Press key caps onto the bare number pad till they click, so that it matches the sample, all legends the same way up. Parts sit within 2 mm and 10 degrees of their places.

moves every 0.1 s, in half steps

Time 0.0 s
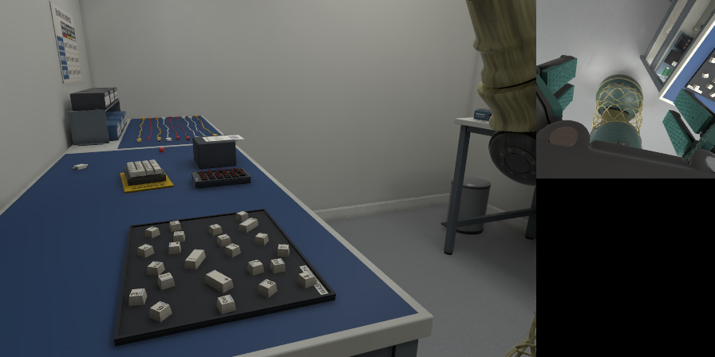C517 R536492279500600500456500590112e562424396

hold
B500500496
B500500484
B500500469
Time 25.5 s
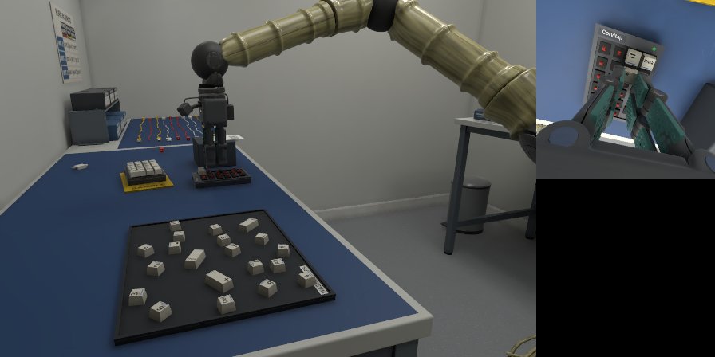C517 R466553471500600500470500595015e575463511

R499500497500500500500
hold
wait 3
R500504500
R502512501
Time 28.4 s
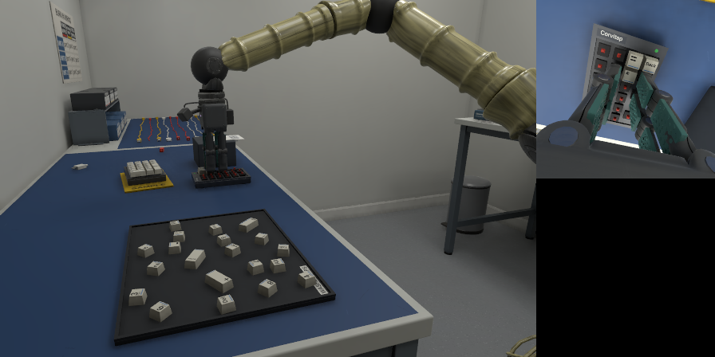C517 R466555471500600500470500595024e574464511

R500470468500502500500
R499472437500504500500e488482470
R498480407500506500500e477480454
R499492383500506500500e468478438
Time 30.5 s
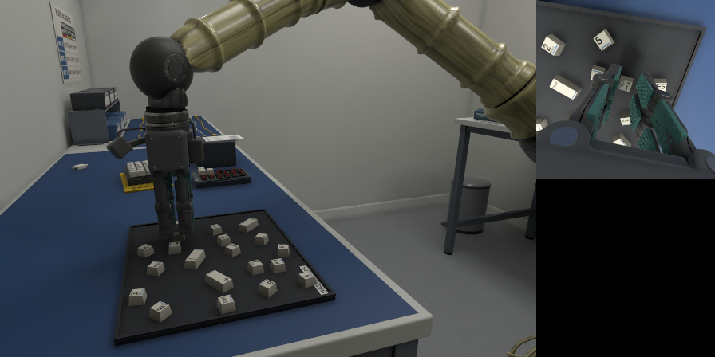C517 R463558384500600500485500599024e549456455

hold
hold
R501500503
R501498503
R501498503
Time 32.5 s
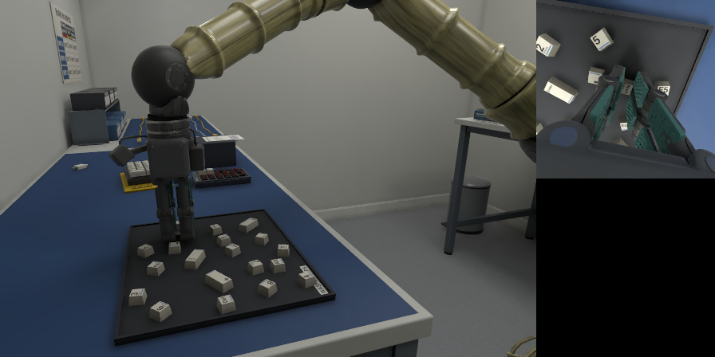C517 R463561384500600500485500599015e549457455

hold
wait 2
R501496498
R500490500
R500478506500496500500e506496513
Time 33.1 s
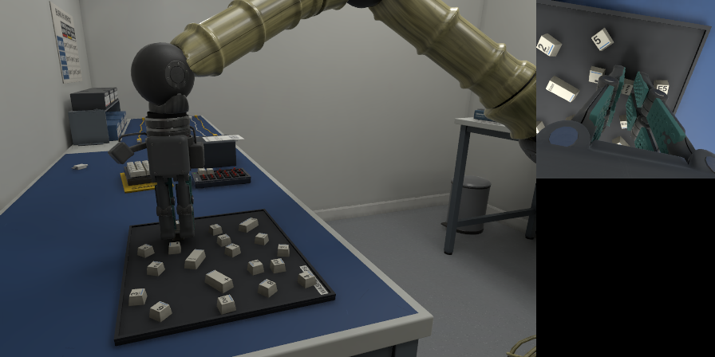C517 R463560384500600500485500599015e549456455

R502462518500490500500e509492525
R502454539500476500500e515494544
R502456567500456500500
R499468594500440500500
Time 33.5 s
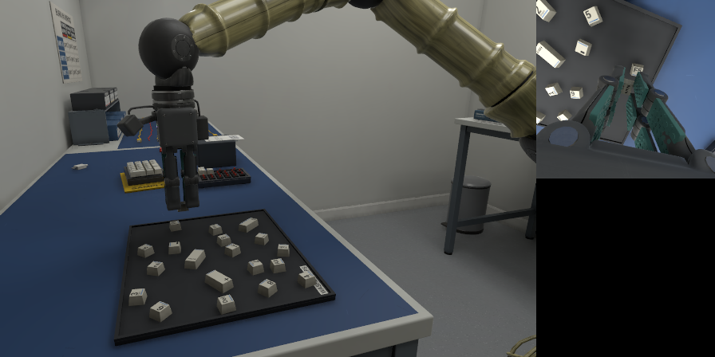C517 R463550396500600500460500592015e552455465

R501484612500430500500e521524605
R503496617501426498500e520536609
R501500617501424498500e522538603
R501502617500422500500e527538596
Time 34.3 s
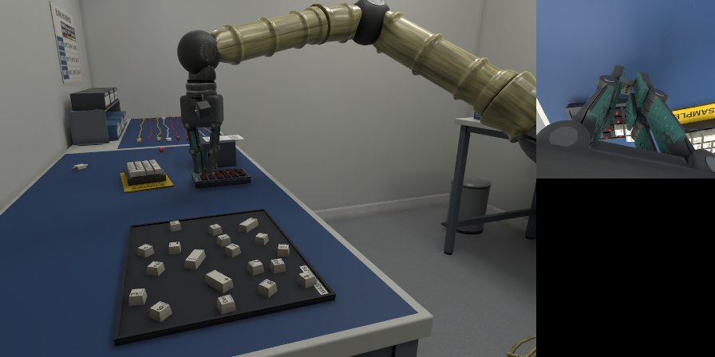C517 R465550447500600499400500502015e565471508

R501514584501444498500e523536552
R500514565502458501500e517528539
R500510545502470501500
R501504526502480501500
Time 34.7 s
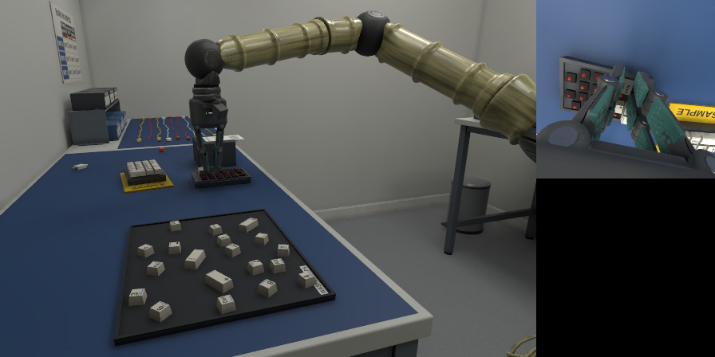C517 R465552460500600499403500475015e569478517

R501504513500490500500
R500502504500496500500
R499500497
R500498496
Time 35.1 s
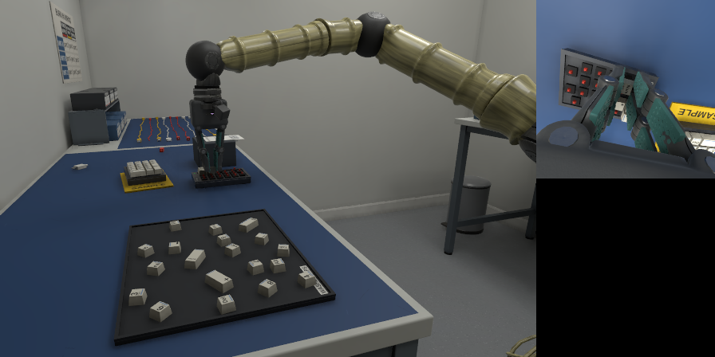C517 R465553462500600500405500470015e570479518

hold
hold
hold
hold
R501500496
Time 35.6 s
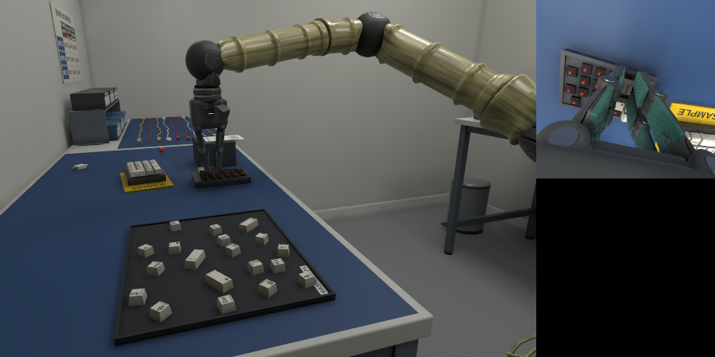C517 R465553461500600500405500470015e570479518

hold
hold
hold
R501504498
R501512498
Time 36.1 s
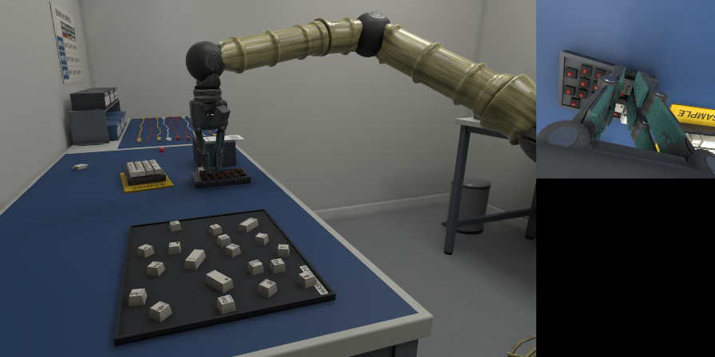C517 R465554461500600500405500470015e570479518

R501516498
R500516500
R500518500
R501522498
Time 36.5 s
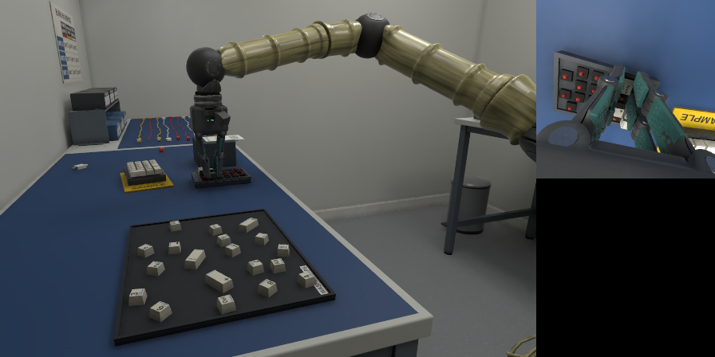C517 R465557461499600500405499470015e569479518

R501518498500500500500
hold
R501510498
R501504498
R501502498
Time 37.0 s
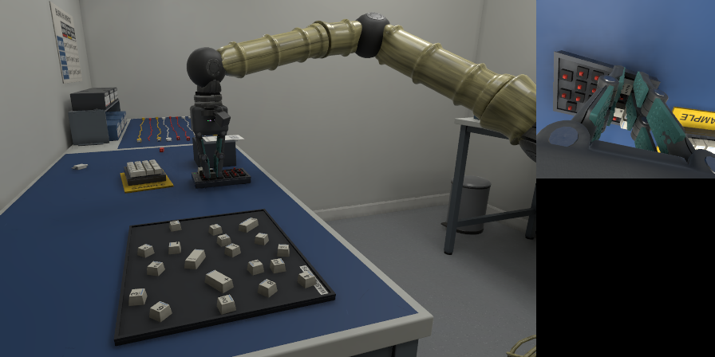C517 R465557461499600500405499470015e569479518

hold
hold
R501502498500500500510
R501502498500500500509
hold
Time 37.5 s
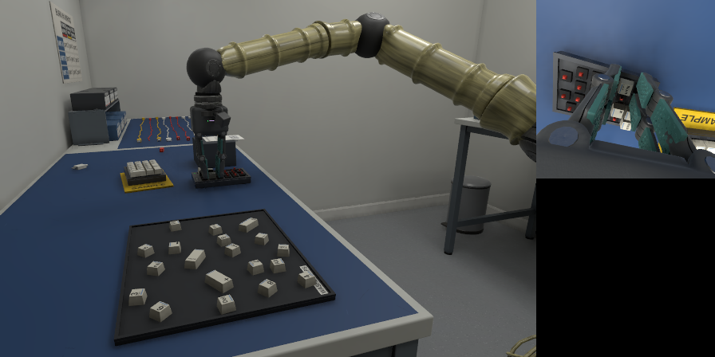C517 R465557461499600500405499470024e569479518

R501500498
R502498501
hold
R500498500
R501494498
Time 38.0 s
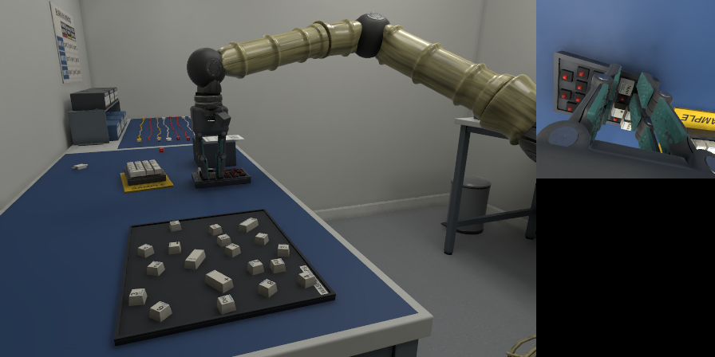C517 R465557461499600500405499470024e569479518

R502482490500504500500
R504470480500510500500e499490491
R506468453500522500500e492480477
R510476420500538500500e484468459
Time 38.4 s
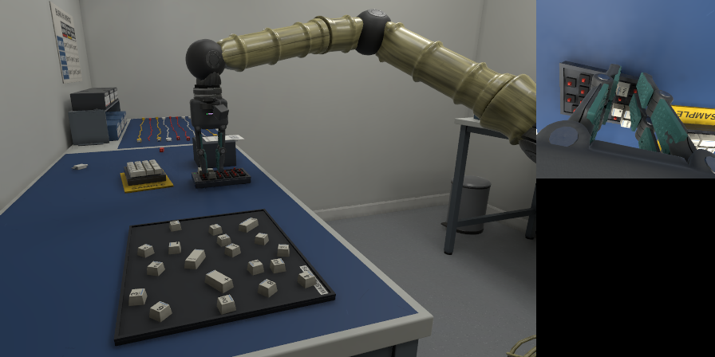C517 R465553458499600500403499476024e569476516

R513486389500552500500e475460443
R517494374500562500500e471456431
R520500368500568500500e469454419
R520504366500568500500e470456413
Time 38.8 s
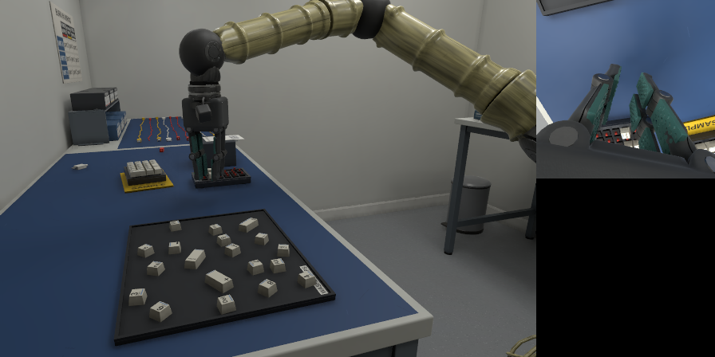C517 R468550434499600500402499517024e563467500

R518508367498566499500e470460407
R516514371498564499500e471464405
R516518384500558500500e473472410
R513522402500550500500
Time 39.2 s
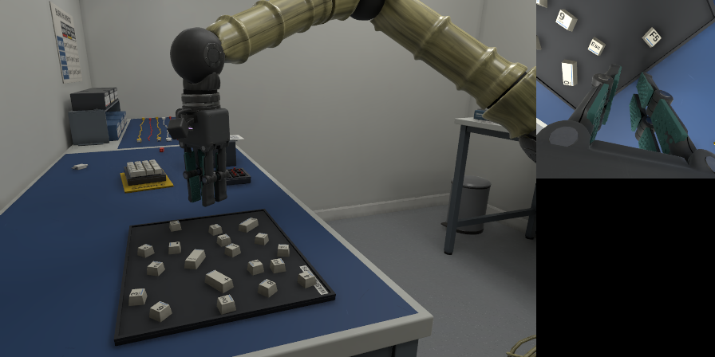C517 R472553405500600500422500562024e556458479

R510522425497538501500
R506516446497526501500
R504510469498516499500
R501506486500508500500
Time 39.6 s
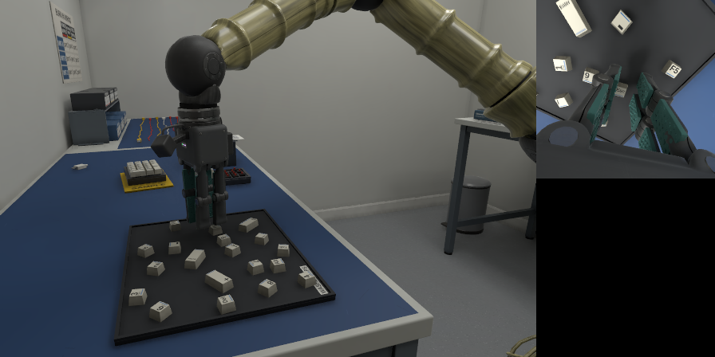C517 R474557389500600500441500581024e553456468

R502502494500504500500
hold
hold
hold
hold
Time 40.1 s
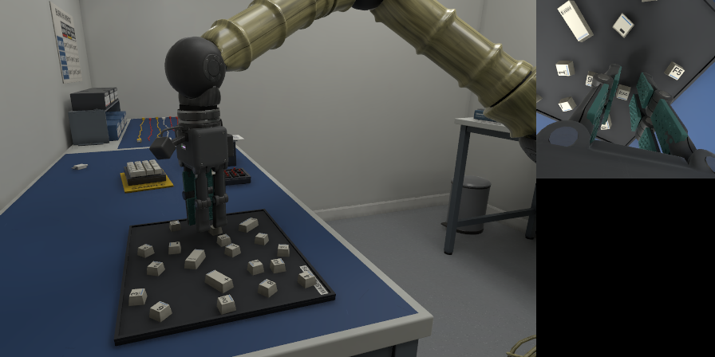C517 R474558388500600500443500582024e553456467

hold
R500506500
R499512502
R499514502
R499512502
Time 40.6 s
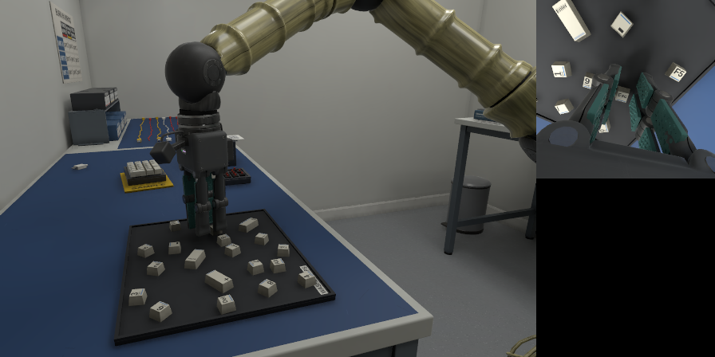C517 R474560389501600500443500582024e552456467

R501506498e496508505
hold
hold
hold
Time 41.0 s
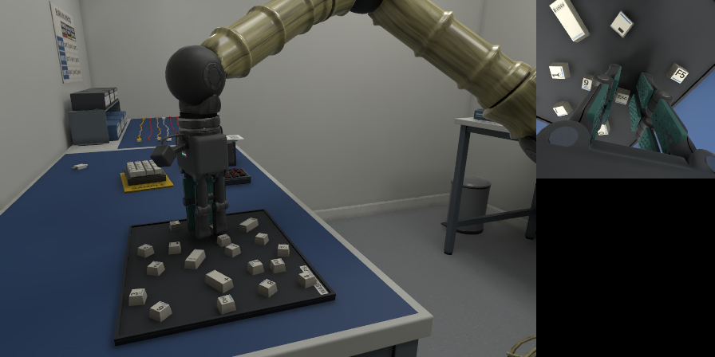C517 R474560389500600500443500582024e552457468

R500500500499500502476
hold
hold
R501500498
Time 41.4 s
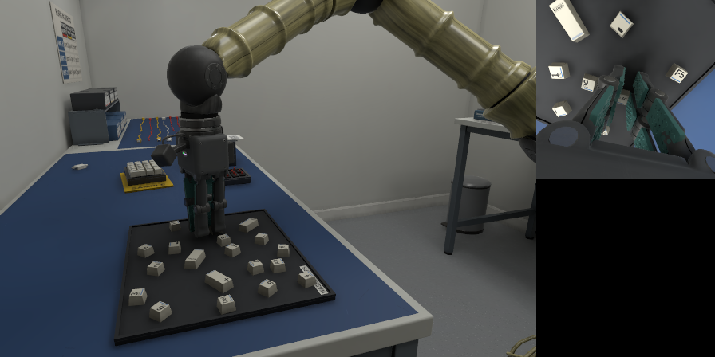C517 R474560389500600499443500582014e552457468

hold
hold
hold
R500494500
R499484502
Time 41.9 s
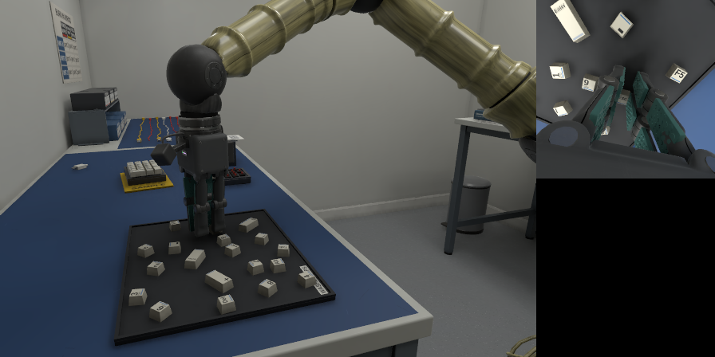C517 R474560389500600500443500582014e552457468

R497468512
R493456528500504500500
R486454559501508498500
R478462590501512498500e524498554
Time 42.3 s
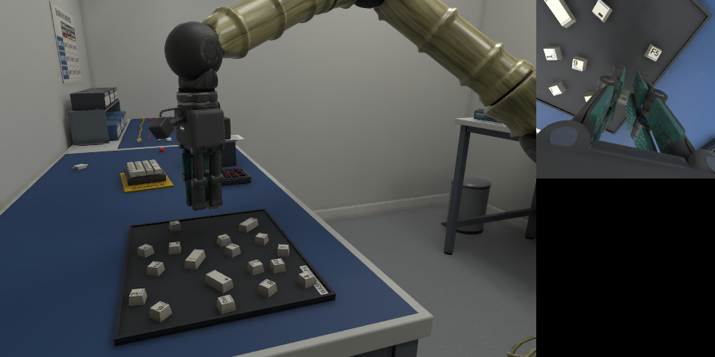C517 R471551398500600500446500584014e556454472

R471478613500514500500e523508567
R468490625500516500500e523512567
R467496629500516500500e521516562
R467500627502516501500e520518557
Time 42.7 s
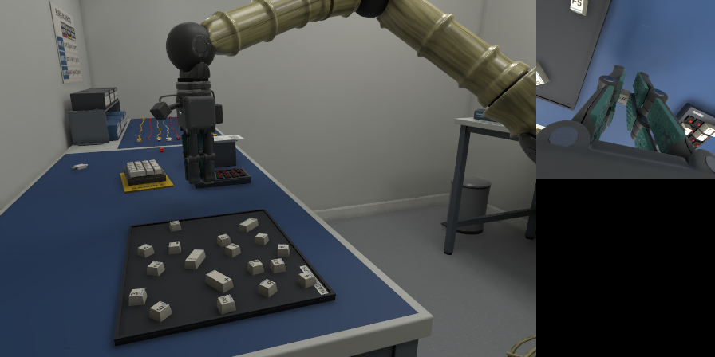C517 R465549426500600499457501590015e561457487

R469506623502516501500e516520552
R469510617502514501500e512520546
R475512602502512501500e509520538
R480512584502512501500e505518530
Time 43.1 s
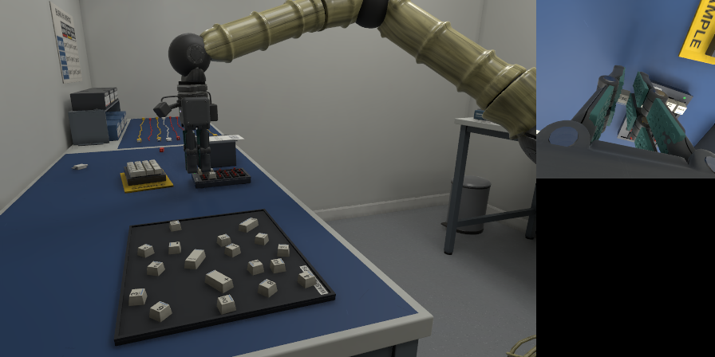C517 R459551448500600499465501594015e564462498

R485510561502508501500
R489510539502504501500
R494506521502504501500
R498502510
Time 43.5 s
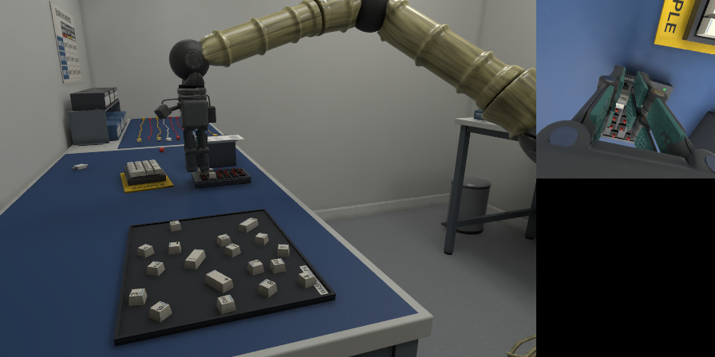C517 R457553459500600500471500596014e565464501

hold
R500498496
R500498496
hold
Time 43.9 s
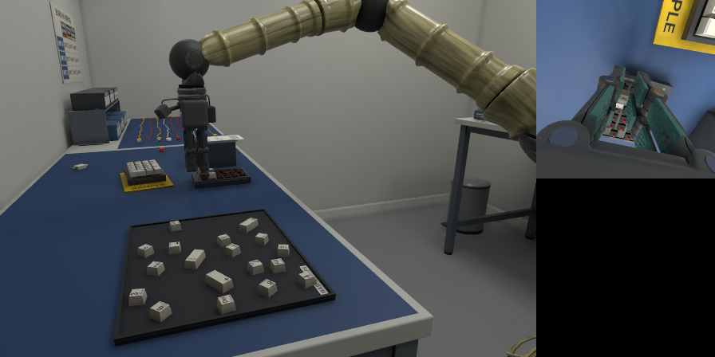C517 R457553459500600500471500596014e565464501

R501502498
R501506498
R500512496
R499516497500498500500
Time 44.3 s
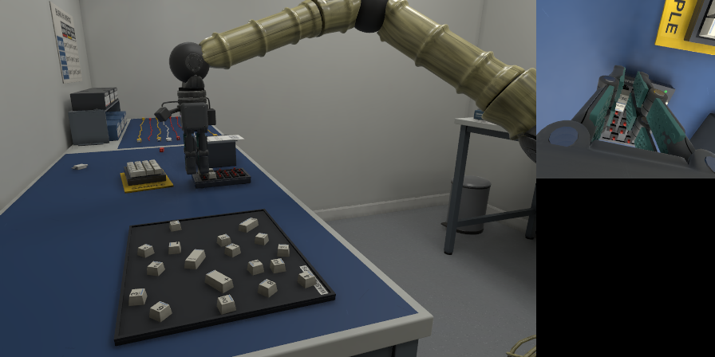C517 R456555458500600500470500595014e565464501

R501516498
R500518500
R501520498
R501518498
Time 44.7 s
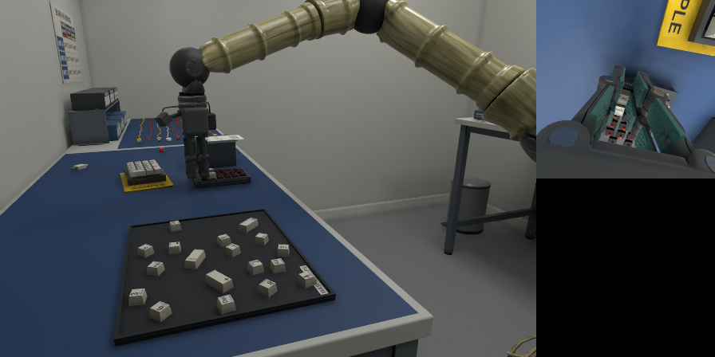C517 R457557458500600500469500595014e564465500

hold
R501508498
R501502498
R501500498e499506504
hold
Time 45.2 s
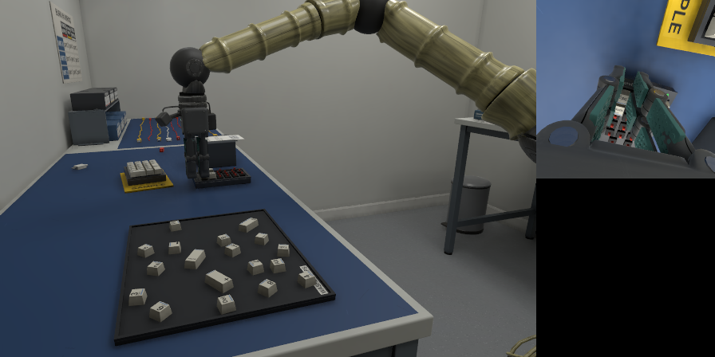C517 R457557459500600500469500595014e564465501

hold
hold
R500500496500502500510
hold
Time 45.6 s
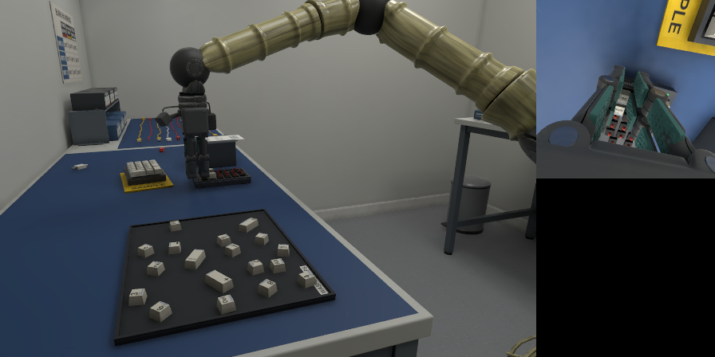C517 R457557458500600500470500595021e564466501

hold
R500498500
hold
R502498501
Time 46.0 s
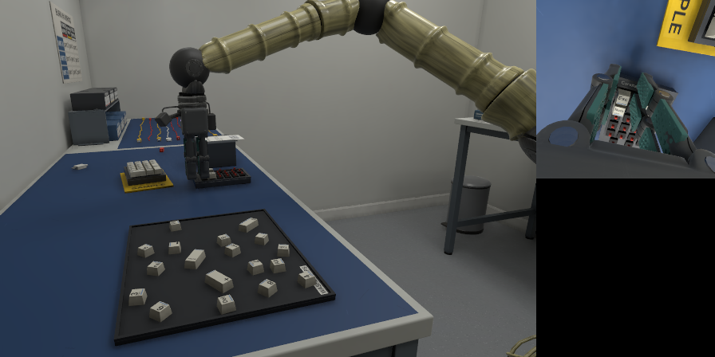C517 R456557458500600500470500595025e564466501

R502496501
R500492500
R503484493
R509472482500502500500
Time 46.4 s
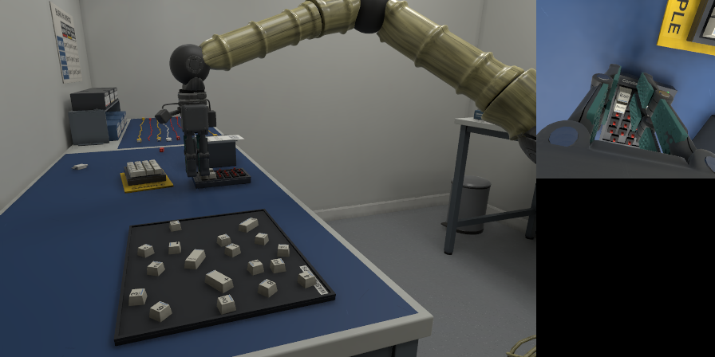C517 R457555458500600500470500595025e564465501

R522470459500504500500
R538476431500508500500e512470481
R551486408500512500500e510466474
R561494395501514498500e509460465
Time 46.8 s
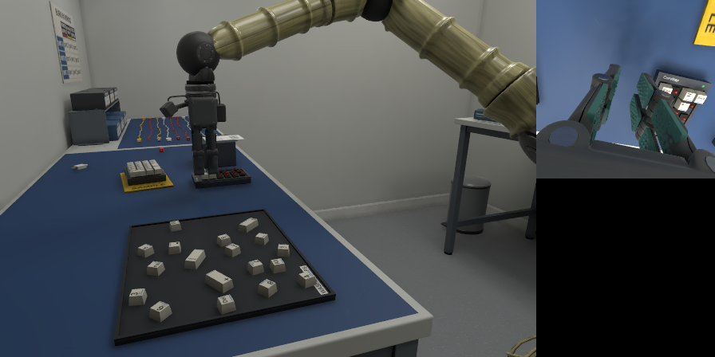C517 R466550441500600500477500597025e567458496

R565498388500516500500e509458456
R565500388498516499500e508460452
R565500388498514499500e505462448
R564500386498514499500e504462441
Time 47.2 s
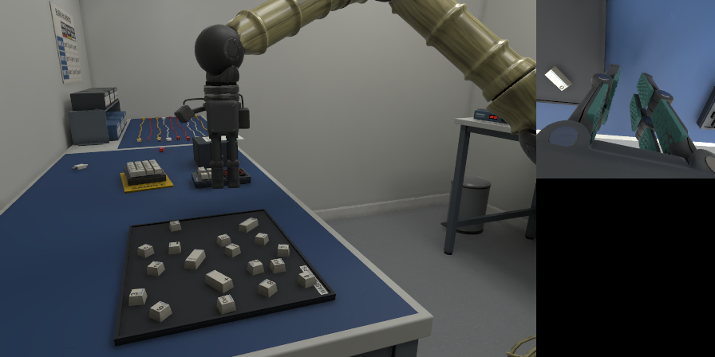C517 R480550416500600500489500599025e569449486

R565500384498516499500e501464436
R565502384498516499500e501466432
R563508389498514499500e500468429
R561516395499514497500e499474426
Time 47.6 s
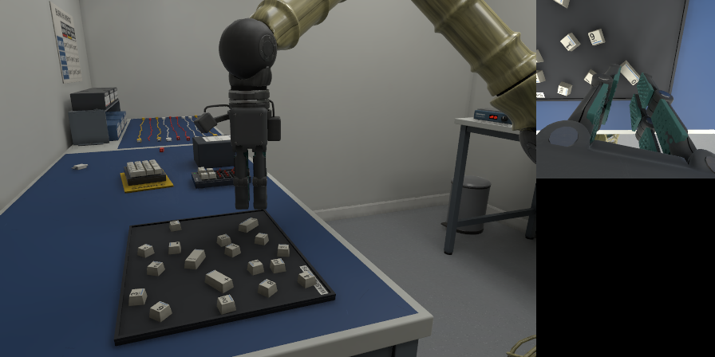C517 R494552391500600500500500600025e569440470

R555520403500512500500e495480429
R546522417500510500500
R536520437498508499500
R526516455498506499500
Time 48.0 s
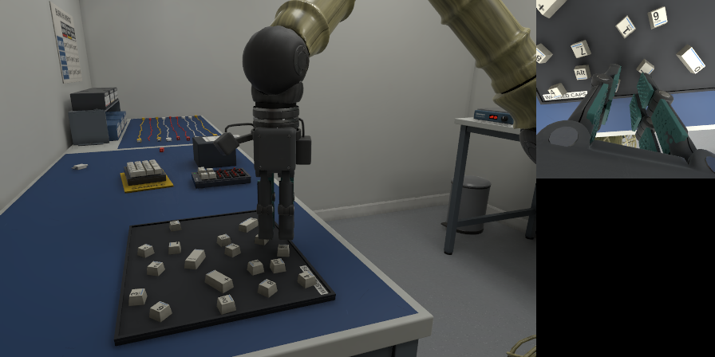C517 R503556376500600501507499600025e568436455

R515510472498504499500
R508506486
hold
hold
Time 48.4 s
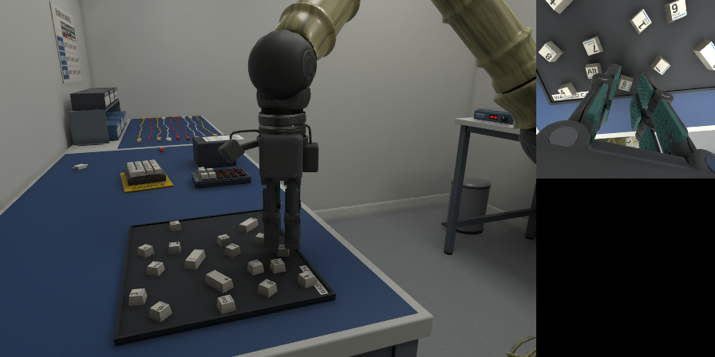C517 R505558372500600500509500600025e568436452

hold
R501506498
R503512499
R502514501
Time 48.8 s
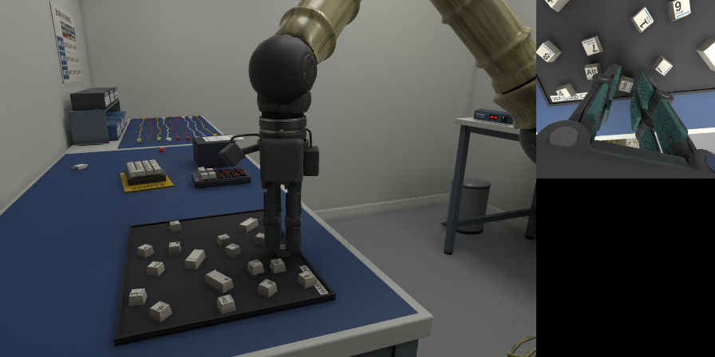C517 R505559372500600500509500600025e567436451

R500510500
hold
R500502500
R500500500
hold
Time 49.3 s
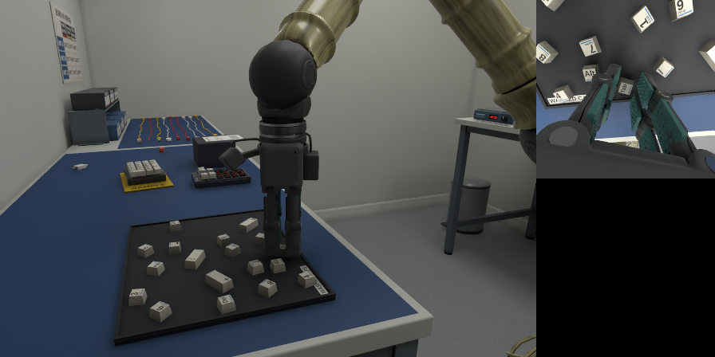C517 R505560372500600500509500600025e567437451

R500500500500502500475
hold
hold
hold
hold
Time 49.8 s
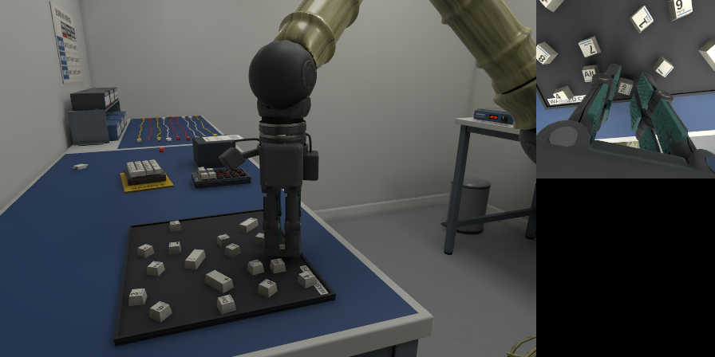C517 R505560372500600500510500600025e567437451

hold
hold
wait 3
R501498498
R501492498
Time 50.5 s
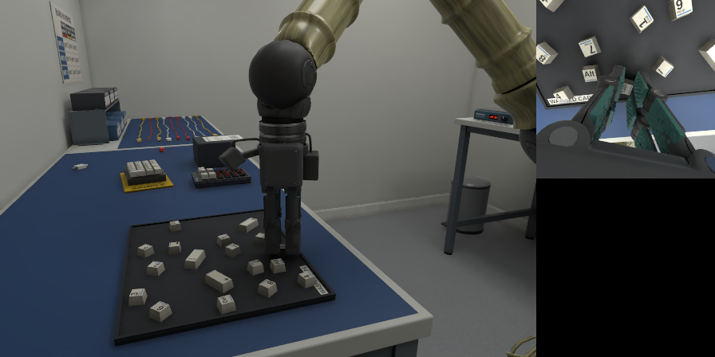C517 R505560372500600500510500599015e567437451

R499484502e505500510
R495470513500504500500e512496520
R485458526500510500500e519490527
R472456556500520500500e522488537
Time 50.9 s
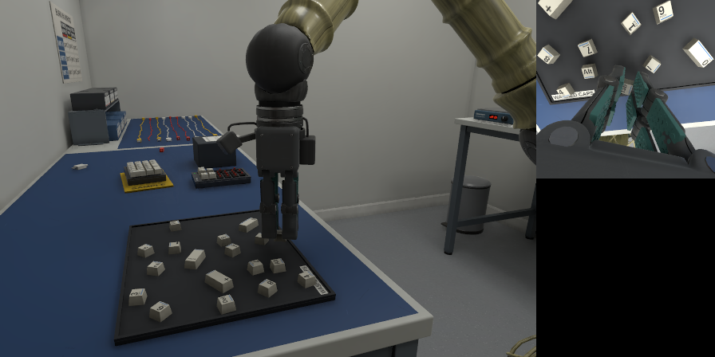C517 R504554375500600500514500599015e570435454

R457462582500530500500e523492546
R446476605500538500500e520498549
R441492617502542501500e515504544
R438498620502544501500e508506540
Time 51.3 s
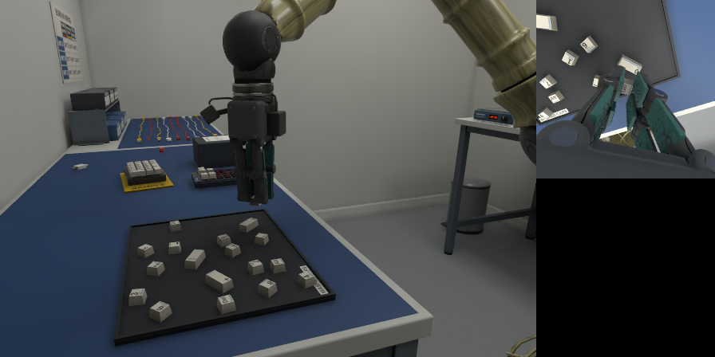C517 R493549397500600499540501592015e574435465

R438498620502544501500e505508536
R438498620502544501500e502510533
R439500622502544501500e499512530
R437502621502544501500e495516528
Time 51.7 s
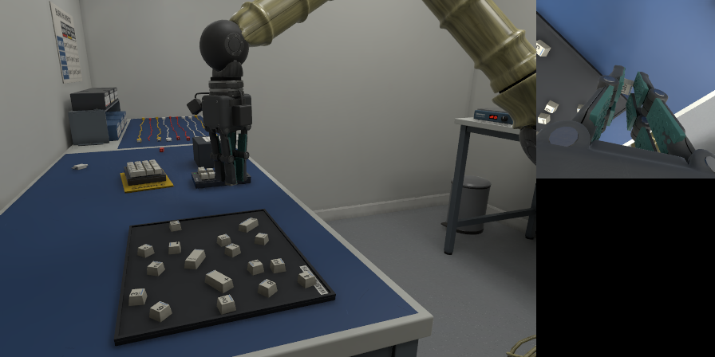C517 R481548420501600499565500576015e575438474

R438502620502544501500e490518524
R440506614502542501500e486520520
R443508607502540501500e481522516
R451512592502534501500e480524512
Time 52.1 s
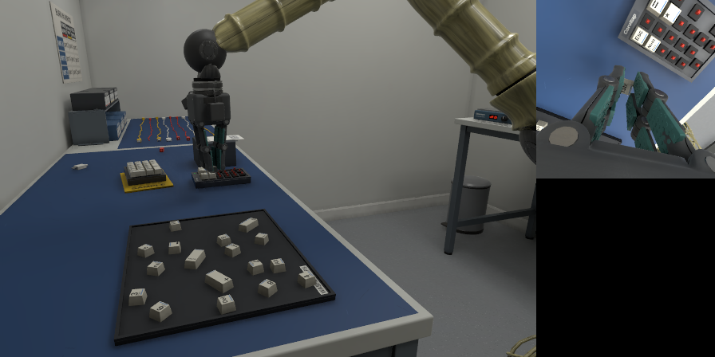C517 R466549449501600499588500547015e572443480

R459514576502528501500e481522510
R469510557502522501500e484516507
R479508537502514501500e488512504
R488506519502508501500
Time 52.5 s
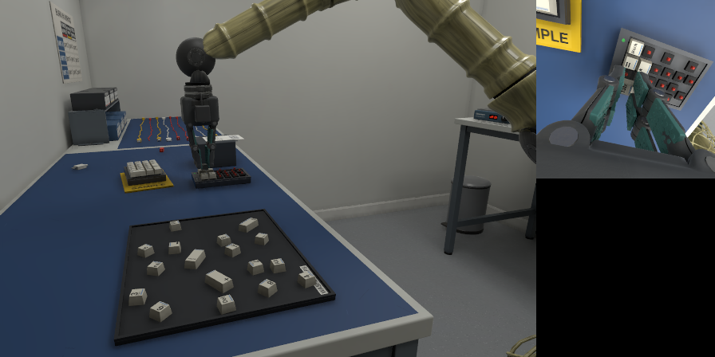C517 R459552463501600499595499532015e568447482

R495502507
hold
hold
hold
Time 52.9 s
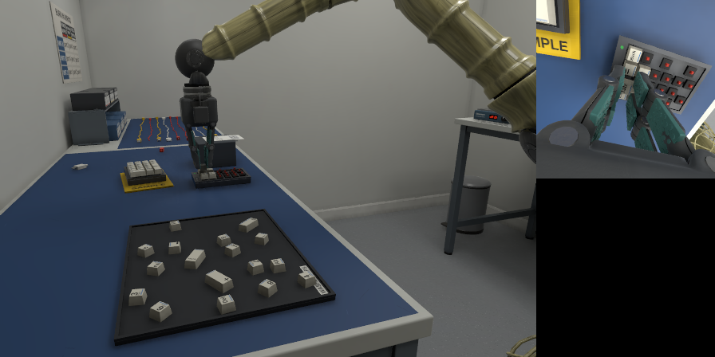C517 R459552464501600500595499530015e568447482

R500508500499502502500
R501516498
R503516499
R500512500
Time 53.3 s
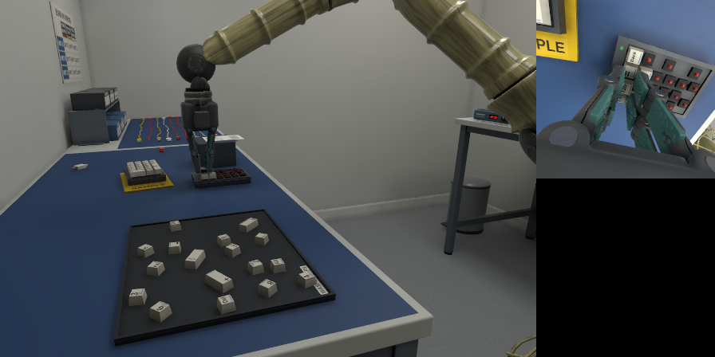C517 R459555464500600499596500529015e567448482

hold
hold
hold
R503500499500500500510
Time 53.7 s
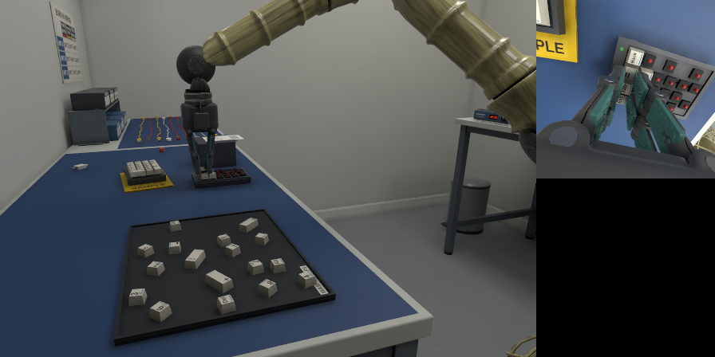C517 R459556464500600499596500529015e567448482

R503500499500500500509
hold
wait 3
R503496499
R506490496
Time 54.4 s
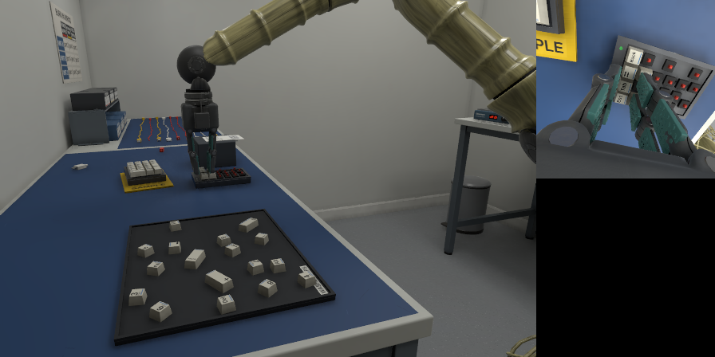C517 R459556464500600499596500530024e567448482

R516488493
R525492491
R525496491
R517502494
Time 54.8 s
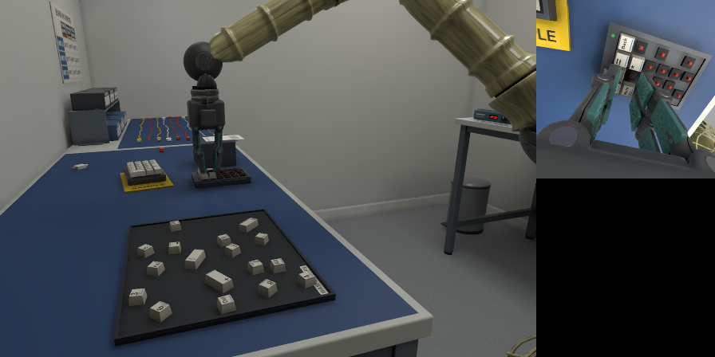C517 R463554463500600499596501529024e571445482

R508512497e502504507
R503522497
R501520498
R500518500
